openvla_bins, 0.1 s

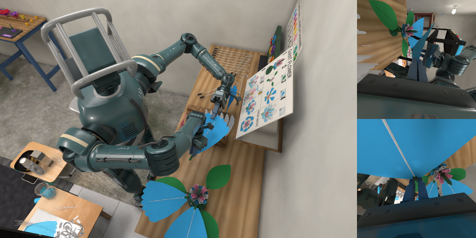R 68 162 944, -4 78 63, 71 46 -53, 9. L 171 -9 971, -39 90 -21, -32 -35 -88, 2. Base. Camera 1877, -3 -59 -81

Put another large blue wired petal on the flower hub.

128 128 128 128 128 128 0 128 128 128 128 128 128 39 128 128 128
